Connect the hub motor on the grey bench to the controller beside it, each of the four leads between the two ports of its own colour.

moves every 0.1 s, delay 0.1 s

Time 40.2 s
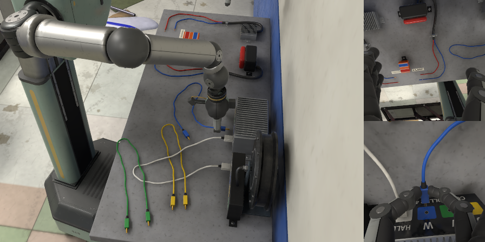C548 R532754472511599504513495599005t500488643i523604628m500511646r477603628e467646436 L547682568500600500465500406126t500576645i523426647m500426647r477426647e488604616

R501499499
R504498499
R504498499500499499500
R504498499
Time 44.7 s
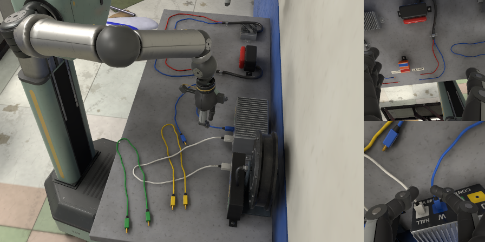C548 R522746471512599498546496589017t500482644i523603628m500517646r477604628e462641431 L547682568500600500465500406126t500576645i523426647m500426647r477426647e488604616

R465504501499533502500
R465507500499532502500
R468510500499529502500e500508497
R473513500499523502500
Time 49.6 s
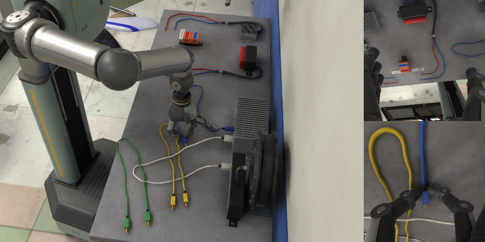C548 R502762469503599490594500533005t500488643i523596634m500511646r477604627e461654425 L547682568500600500465500406126t500576645i523426647m500426647r477426647e488604616

Ri500506495m500447451r500499501
Rt500537473i500509492
hold
hold
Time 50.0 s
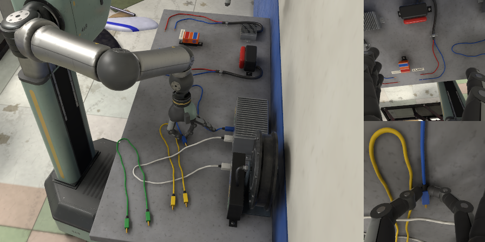C548 R502762469503599490594501533005t500489643i523598633m500512646r477605626e461654425 L547682568500600500465500406126t500576645i523426647m500426647r477426647e488604616

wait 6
R500495498
R501489496500499500500
R503480490500495500500
R505474482501489500500
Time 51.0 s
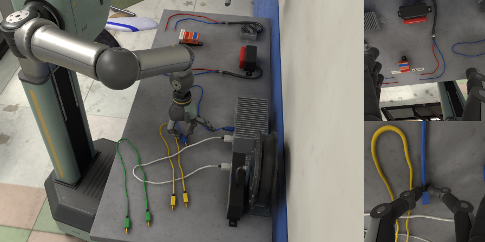C548 R502760468503599490594501534005t500489643i523599632m500512646r477603628e461652425 L547682568500600500465500406126t500576645i523426647m500426647r477426647e488604616

R509476469501481499500e482481484
R512483460501474499500e479484481
R513490456501471499500e479490481
R512495457502470499500e481495483
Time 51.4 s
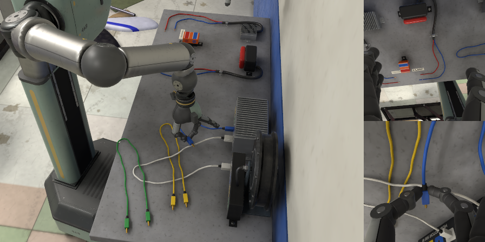C548 R507751456506599492582500558005t500489643i523599632m500512646r477603628e453645418 L547682568500600500465500406126t500576645i523426647m500426647r477426647e488604616

R512497458502469499500e482496485
R512498459501469499500e486499488
R515498457501469498500e490509489
R518500456502470499500e494515491
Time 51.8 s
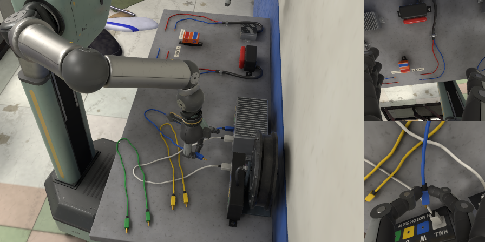C548 R513750438510599498548497587005t500489643i523599632m500512646r477603628e446643411 L547682567500600500465500406126t500576645i523426647m500426647r477426647e488604616

R520506463501477499500e505519499
R522510475500485499500
R518510488500492500500
R512507496
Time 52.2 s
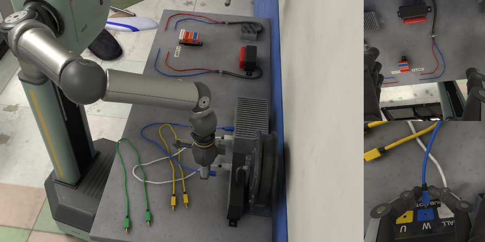C548 R522752422511599503516495599005t500489643i523599632m500512646r477603628e446649409 L547682567500600500465500406126t500576645i523426647m500426647r477426647e488604616

R505503500
R500500500
R498499501500500499500
hold
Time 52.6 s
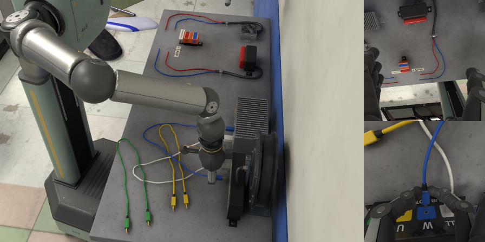C548 R525754421510599504513495599005t500489643i523599632m500512646r477603628e449651411 L547682568500600500465500406126t500576645i523426647m500426647r477426647e488604616

hold
R500499500
R501499499500499499500
R502498498500498499500
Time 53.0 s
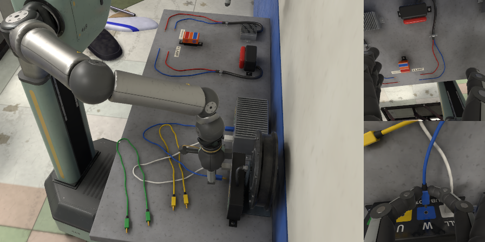C548 R525754421511599504513495599005t500489643i523599632m500512646r477603628e449651411 L547682567500600500465500406126t500576645i523426647m500426647r477426647e488604616

R503498498500498499500
R504498499
R504499499
R505499499
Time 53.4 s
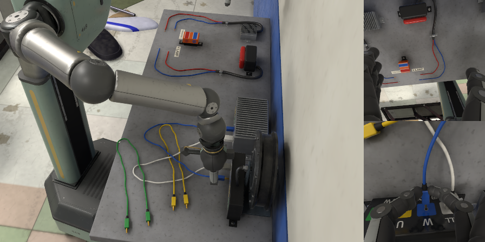C548 R527754420512599504511494599005t500489643i523599632m500512646r477603628e449651412 L547682567500600500465500406126t500576645i523426647m500426647r477426647e488604616

R505499500
R505499499
R505499499
R506499500
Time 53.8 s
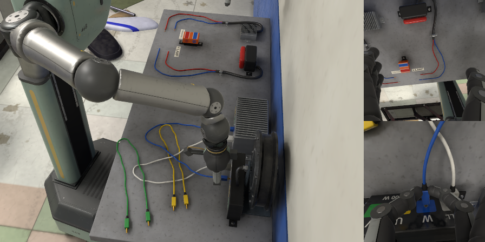C548 R530754420512599504511494599005t500489643i523599632m500512646r477603628e451652414 L547682568500600500465500406126t500576645i523426647m500426647r477426647e488604616

R507498499499500499500
R508498499
R509498499
R510499499
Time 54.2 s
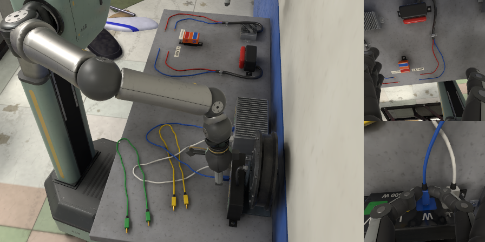C548 R531753420512599504511495599005t500489643i523599632m500512646r477603628e453652415 L546682567501600500465500406126t500576645i523426647m500426647r477426647e488604616

R510498499
R511498499
hold
hold
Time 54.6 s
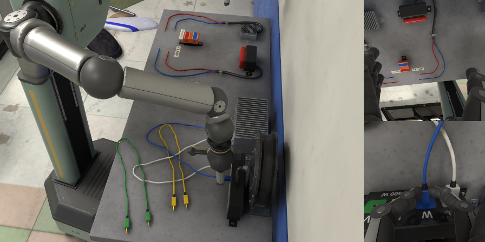C548 R532753420511599504511495599005t500489643i523599632m500512646r477603628e454653417 L546682567501600500465500406126t500576645i523426647m500426647r477426647e488604615

R503499499
R497499500
R497499500
hold
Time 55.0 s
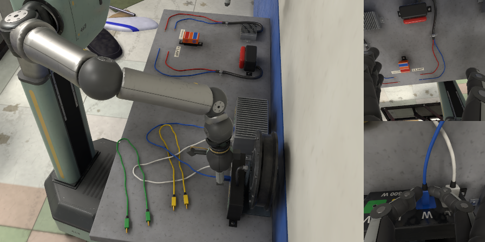C548 R531754420512599503511495599005t500489643i523599632m500512646r477603628e453652415 L547682568500600500465500406126t500576645i523426647m500426647r477426647e488604615

hold
Rt500529482i500504496m500455467
Rt500511495i500501499m500482492
R500499500t500499500i500501500m500499500
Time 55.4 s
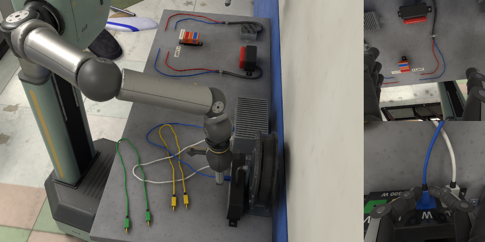C548 R531753420513599503511495599005t500489643i523599632m500512646r477603628e452652414 L547682568500600500465500406126t500576645i523426647m500426647r477426647e488604616

R499499500m500500499
R496495501t500499500i500501499m500500499
R492490501500501500500i500500501
R486484502500506500500t500498500i500498502m500501500
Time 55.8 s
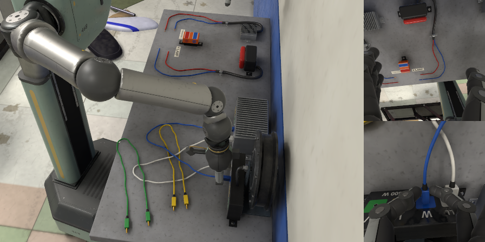C548 R531752420513599503511495599011t500487643i523599632m500515647r477603628e452652414 L547682567500600500465500406126t500576645i523426647m500426647r477426647e488604616

R481482503500514500500t500496500i500500501m500503500
R478486503499522501500i500502498m500504500e487492491
R477493503499528501500t500495501i500504497r500499501e491498493
R478498500499532501500i500504496m500502500e492503493
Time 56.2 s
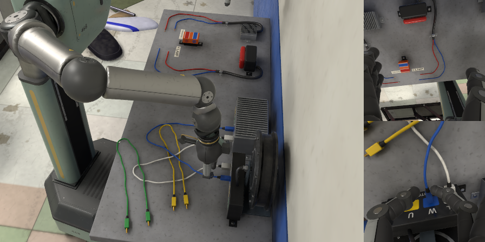C548 R523746421513599500535496593016t500484643i523598633m500517646r477603628e445648409 L547682567500600500465500406126t500576645i523426647m500426647r477426647e488604616

R480501497499533501500t500497501e493503494
R481501495499532501500t500498501
R481501494499533502500
R482501494500532502500i500501499
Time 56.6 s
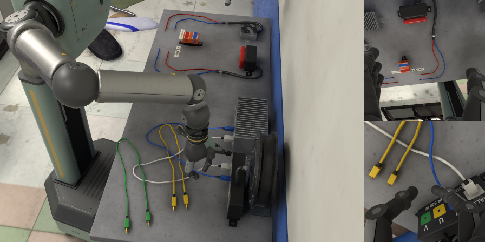C548 R514747419510599493575498566020t500481645i523602630m500518646r477603629e441648406 L547682567500600500465500406126t500576645i523426647m500426647r477426647e488604616

R482502492500533501500
R483504490499532501500
R484507490499531502500e500501500
R487510489500528502500e504498503
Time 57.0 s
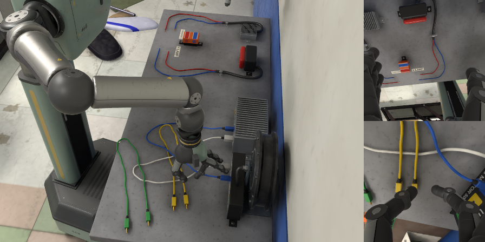C548 R507748415503599489597500524020t500480645i523602629m500518646r477603629e439651403 L547682567500600500465500406126t500576645i523426647m500426647r477426647e488604616

R492511490500523501500e504503502
R496509492500515500500e503506501
R499507495500509500500
R500504497500504500500
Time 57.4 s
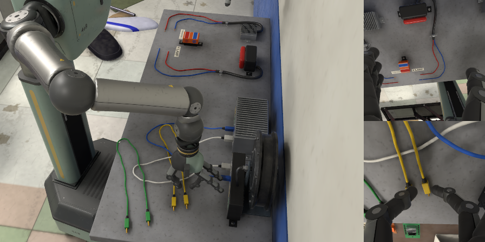C548 R504753411498599490600501494020t500480645i523602629m500518646r477603629e439652404 L547682567500600500465500406126t500576645i523426647m500426647r477426647e488604616

R499501500500501500500
hold
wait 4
R500499501
hold
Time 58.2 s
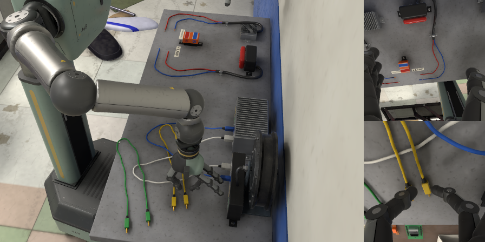C548 R505754411498599490600501492020t500480645i523602629m500518646r477603629e440653404 L547682567500600500465500406126t500576645i523426647m500426647r477426647e488604616

R499499501
hold
hold
R499501499
R499503497
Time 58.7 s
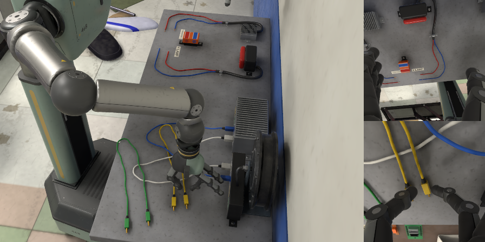C548 R505754411498599490600501492020t500480645i523602629m500518646r477603629e440653404 L547682567500600500465500406126t500576645i523426647m500426647r477426647e488604616

R498508494500499500500
R498511493500498500500
R498514494
R498515497
